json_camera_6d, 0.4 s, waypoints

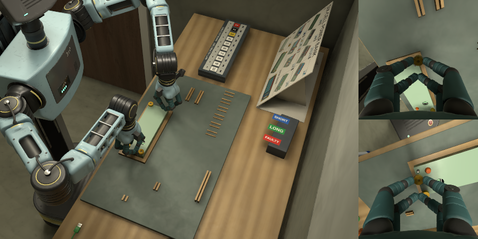R -167 97 1333, 1 60 80, 64 -61 46, 13, tips 18 -14 130, 19 15 131, -19 6 127, -19 -6 127. L -42 -54 1440, 0 60 80, 75 53 -39, 13, tips 18 15 130, 19 -15 130, -19 -7 127, -19 6 127. Base. Camera 1199, 0 -60 -80
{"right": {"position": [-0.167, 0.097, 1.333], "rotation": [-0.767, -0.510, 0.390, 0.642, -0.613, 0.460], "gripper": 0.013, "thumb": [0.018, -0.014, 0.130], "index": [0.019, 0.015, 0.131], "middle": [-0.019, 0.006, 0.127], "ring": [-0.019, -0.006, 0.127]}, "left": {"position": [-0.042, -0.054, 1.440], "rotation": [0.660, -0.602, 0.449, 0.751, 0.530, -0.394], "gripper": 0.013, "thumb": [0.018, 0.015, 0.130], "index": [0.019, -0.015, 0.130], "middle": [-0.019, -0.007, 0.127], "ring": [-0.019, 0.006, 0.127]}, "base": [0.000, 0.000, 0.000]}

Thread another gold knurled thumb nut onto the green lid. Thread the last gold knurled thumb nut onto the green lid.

{"right": {"position": [-0.167, 0.096, 1.333], "rotation": [-0.766, -0.511, 0.391, 0.643, -0.613, 0.459], "gripper": 0.000, "thumb": [0.018, -0.004, 0.127], "index": [0.019, -0.001, 0.124], "middle": [-0.019, 0.001, 0.125], "ring": [-0.019, -0.001, 0.125]}, "left": {"position": [-0.032, -0.046, 1.436], "rotation": [-0.132, -0.795, 0.592, 0.991, -0.108, 0.076], "gripper": 0.000, "thumb": [0.018, 0.006, 0.127], "index": [0.019, 0.001, 0.124], "middle": [-0.019, -0.001, 0.124], "ring": [-0.019, 0.000, 0.125]}, "base": [0.000, 0.000, 0.000]}
